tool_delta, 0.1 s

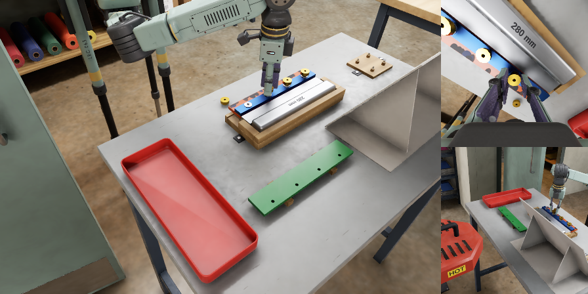R 119 526 718, 0 100 0, -23 0 -97, 24. Base. Camera 603, -1 73 69, 100 1 0

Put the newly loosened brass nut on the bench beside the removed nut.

R500500498500500500491 B500500500
